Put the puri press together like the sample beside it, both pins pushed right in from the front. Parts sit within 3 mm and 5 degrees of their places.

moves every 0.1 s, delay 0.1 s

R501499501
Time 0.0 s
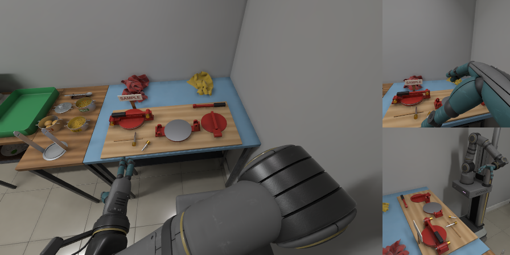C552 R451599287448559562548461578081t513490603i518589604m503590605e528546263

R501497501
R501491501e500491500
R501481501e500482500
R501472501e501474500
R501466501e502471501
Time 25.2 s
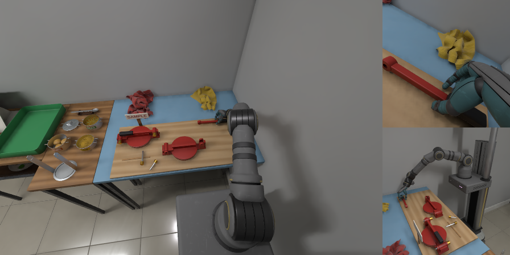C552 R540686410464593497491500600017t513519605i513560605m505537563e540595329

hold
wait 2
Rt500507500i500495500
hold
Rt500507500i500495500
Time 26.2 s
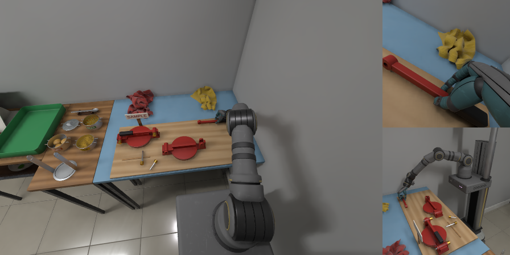C552 R540686410464593497491500600004t513528605i513552606m505537563e540595329

Rt501511496i502490496m500500499
Rt502523492i503482492m500500497
Rt503530487i504476487
Ri504476488m500500497
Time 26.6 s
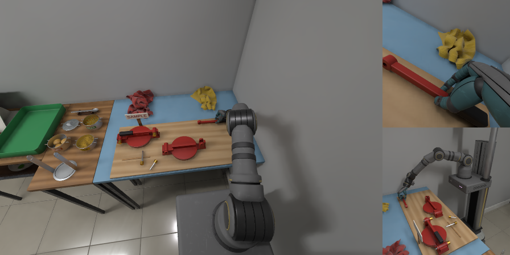C552 R540687410464593497491500600002t513529604i513550605m505537561e540595329

Rt504527488m500500497
Ri504476488
Rm500500497
hold
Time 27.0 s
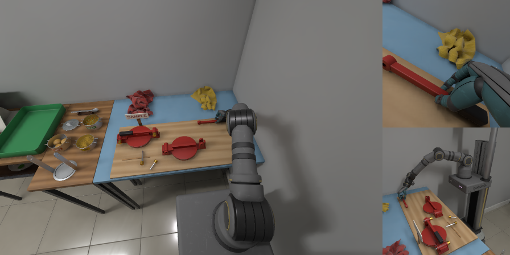C552 R540686410464593497491500600001t513530604i513550605m505537557e540595329

hold
Rt505526488m499497497
hold
hold
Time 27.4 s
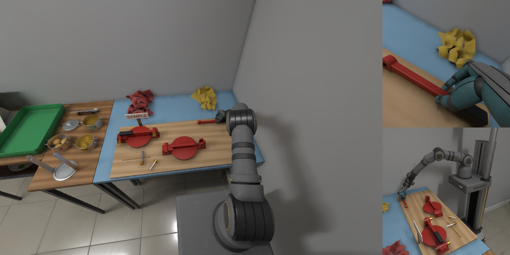C552 R540686410464593497491500600000t513529604i513550605m505535554e540595329

hold
hold
hold
hold
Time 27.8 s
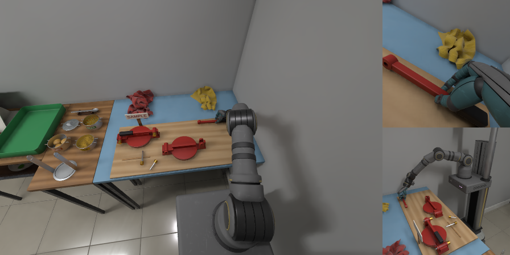C552 R540686410464593497491500600000t513529604i513550605m504534553e540595329

hold
hold
R500490498500498500500
R500481494500495500500
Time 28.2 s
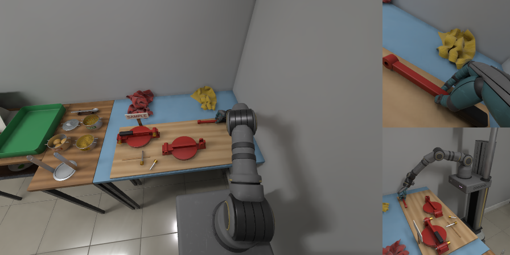C552 R540686410464593497491500600000t513529604i513550605m504534553e540594329

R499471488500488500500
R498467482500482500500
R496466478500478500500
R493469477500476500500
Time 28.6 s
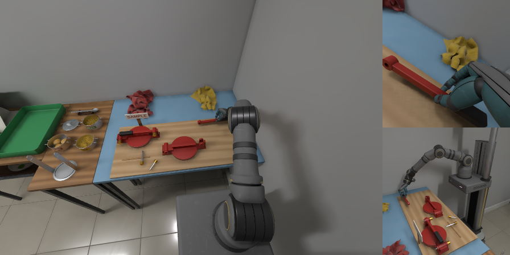C552 R539677406466594492476500597000t514529604i513550605m504534553e540588327

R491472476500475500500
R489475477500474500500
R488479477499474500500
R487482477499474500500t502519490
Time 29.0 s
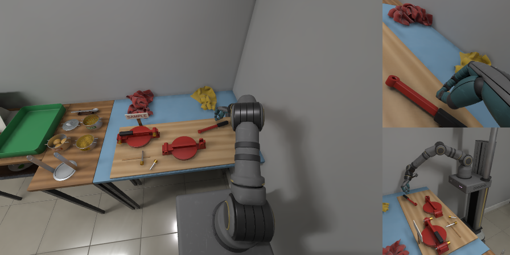C552 R536669398469594483451500587000t516537602i514543603m504534553e541583325

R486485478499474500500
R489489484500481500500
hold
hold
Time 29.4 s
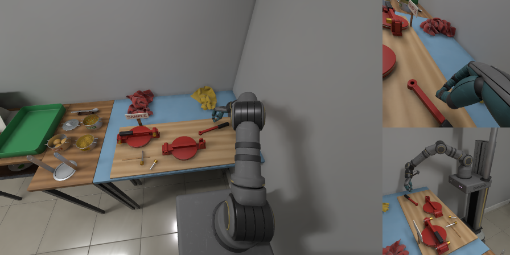C552 R533665393474594476432500574000t517537602i514543603m504534553e540581324

hold
hold
R498501500501503499500t496491502i499506502m500503509
R494503499503507497500t496482502i498517503m500504508
R486507497504512495500t496481502i498518503m500503508
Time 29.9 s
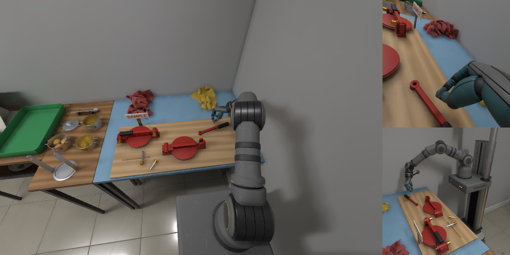C552 R532665392475594477432500574000t515534603i514545604m504535557e540580324

R479511495505517493500i499513501m500501503
R475515494506519492500
R474518494506520491500t500498500
R479518494505517491500
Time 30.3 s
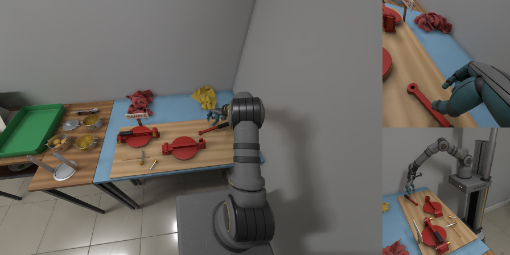C552 R526669392478597487446499584018t512518604i513561606m504537562e534574320

R485515495503514493500
R492510497502509495500
hold
hold
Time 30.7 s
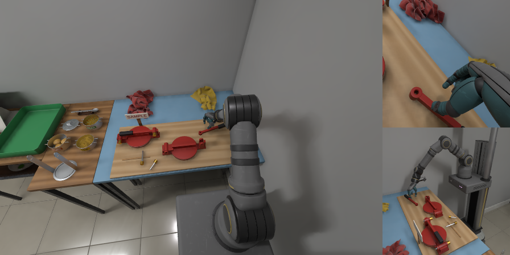C552 R522674391484598493459500591019t513518604i513561605m504537562e532571319

hold
hold
R500505500
R499511500
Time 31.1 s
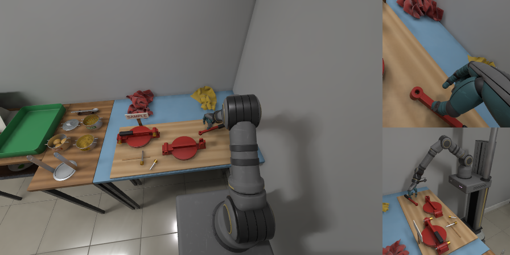C552 R521674391484599493460500591019t513518604i513561605m504537562e531571319

R499517500
R499520500
R499521500
R499520500
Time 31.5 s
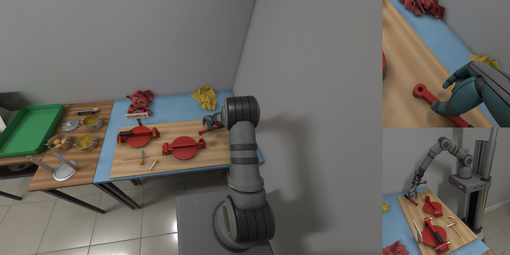C552 R521680391484599493459500591019t513518604i513561605m504537562e532575321

R498520500t500501500
R499518500499500500500
R499513500
hold
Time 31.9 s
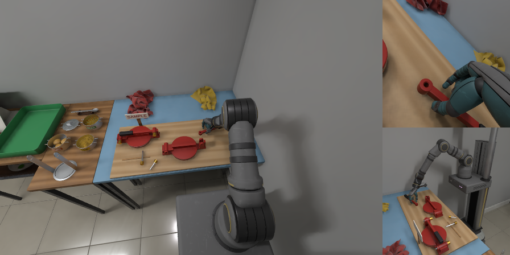C552 R520686391484598493460500591018t513519604i513561605m504537562e533579323

hold
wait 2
R500501500t500502500i500498500m501500500
Rt500504500i500496500
hold
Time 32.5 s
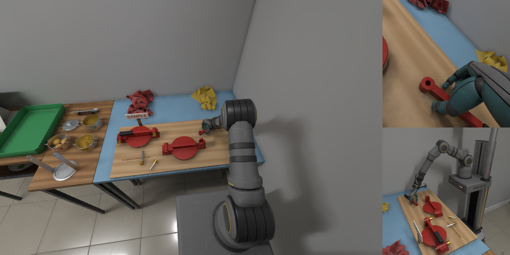C552 R520687391484598492460501591017t513520604i513561606m505537562e533579324

Rt500504500i500496500
R501500500t500503500i500496500
Rt500503500i500496500
Rt500503500i500496500
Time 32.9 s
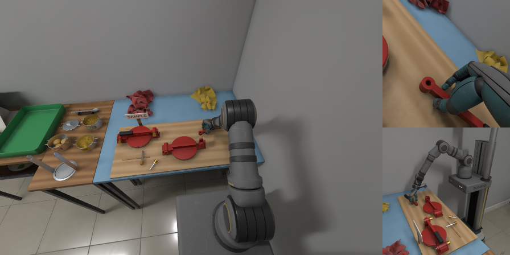C552 R520687391484598492460501591010t513524604i513556606m505537562e533579324

Rt500503500i500496500
Rt499504500i500495500
Rt500503500m499498494
hold
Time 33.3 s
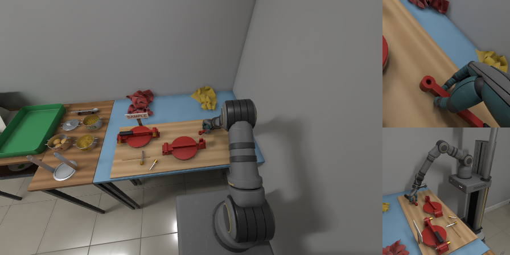C552 R520687391484598492460501591005t513526604i513552606m505537562e533579324

Rm499498494
Rm500498495
Rm500499497
Rt501502500
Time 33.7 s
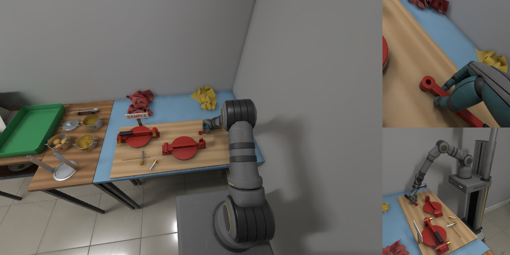C552 R520687391484598492460501591003t513526605i513551606m505534555e533579324

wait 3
R500500500
hold
hold
Rt500511496i502488496m500503508
Rt501521492i504479491m500503505
Rt503528487i506472486m501503501
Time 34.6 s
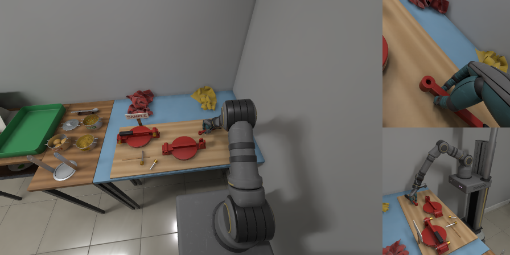C552 R520687391484598492460501591002t513528604i513550606m505536559e533579324

Rm501500497
Rt502527488m500500497
Rm500500497
hold
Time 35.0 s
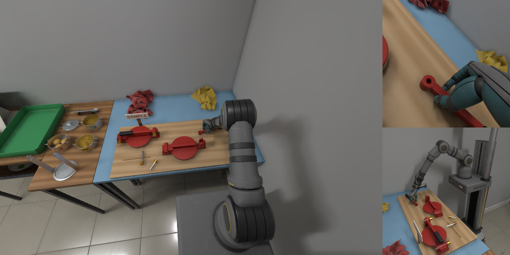C552 R520687390484598492460501591002t514528605i513549605m505537555e533579324

hold
Rt503527488i505474487m499497499
Rt502527488
hold
